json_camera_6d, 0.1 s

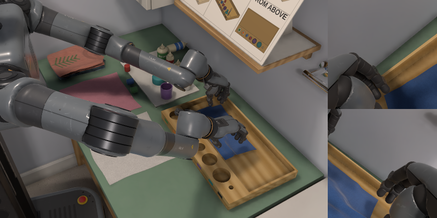R 201 96 1196, 24 61 75, 85 -50 14, 44, tips 17 16 124, 26 77 125, 6 77 124, -15 77 121. L 194 -31 1380, -2 73 68, -89 30 -35, 27, tips 17 -23 124, 25 -66 125, 6 -67 125, -14 -67 121. Camera 991, -1 -72 -69
{"right": {"position": [0.201, 0.096, 1.196], "rotation": [-0.462, -0.610, 0.643, 0.854, -0.503, 0.136], "gripper": 0.044, "thumb": [0.017, 0.016, 0.124], "index": [0.026, 0.077, 0.125], "middle": [0.006, 0.077, 0.124], "ring": [-0.015, 0.077, 0.121]}, "left": {"position": [0.194, -0.031, 1.380], "rotation": [0.463, 0.611, -0.642, -0.886, 0.302, -0.352], "gripper": 0.027, "thumb": [0.017, -0.023, 0.124], "index": [0.025, -0.066, 0.125], "middle": [0.006, -0.067, 0.125], "ring": [-0.014, -0.067, 0.121]}}

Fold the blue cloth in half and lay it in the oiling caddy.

{"right": {"position": [0.201, 0.096, 1.196], "rotation": [-0.462, -0.610, 0.643, 0.854, -0.503, 0.136], "gripper": 0.044, "thumb": [0.017, 0.017, 0.124], "index": [0.027, 0.078, 0.125], "middle": [0.006, 0.078, 0.125], "ring": [-0.016, 0.077, 0.121]}, "left": {"position": [0.195, -0.031, 1.379], "rotation": [0.463, 0.611, -0.642, -0.886, 0.302, -0.351], "gripper": 0.017, "thumb": [0.017, -0.027, 0.124], "index": [0.025, -0.066, 0.124], "middle": [0.006, -0.066, 0.125], "ring": [-0.014, -0.067, 0.121]}}
